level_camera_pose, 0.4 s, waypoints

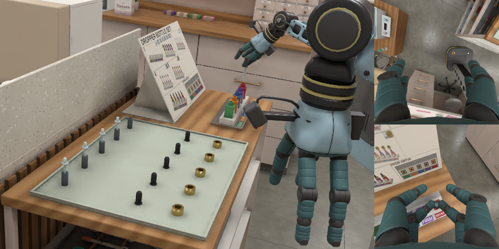R 259 420 1739, -50 77 40, 62 -1 78, 34, tips 19 -25 131, 19 25 131, -19 10 132, -19 -10 132. L 176 297 512, 0 100 0, -6 0 100, 112, tips 19 66 131, 19 -66 131, -19 -66 131, -19 66 131. Base. Camera 1459, 4 38 93, 99 -10 0
R565605685450577540562499578034t500500500i500500500m500500500r500500500 L544574378500600500494500600112t500500500i500500500m500500500r500500500 B500500500

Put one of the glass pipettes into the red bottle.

R565617685450577540562499578034m500491497r500510496
